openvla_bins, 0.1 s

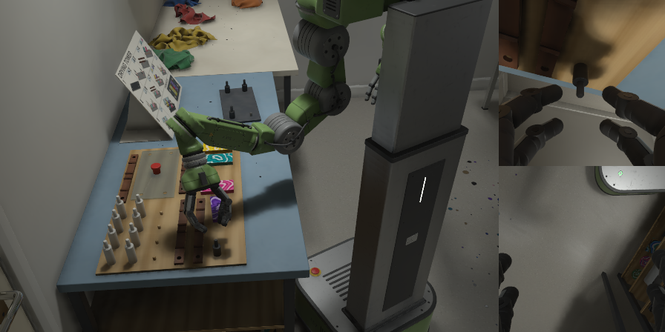R 535 -281 1826, 5 81 58, -88 31 -36, 126, tips 18 -74 147, 18 74 147, -18 74 147, -18 -74 147. L -94 144 1165, 25 96 10, 92 -27 30, 36, tips 18 26 147, 18 -26 147, -18 -26 147, -18 26 147. Base. Camera 887, -5 -81 -58

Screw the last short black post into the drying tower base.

128 128 128 128 128 128 255 128 128 128 128 128 128 128 128 128 128 128 128 129 132 129 128 128 128 74 128 128 128 128 128 128 128 128 128 128 128 128 128 128 128
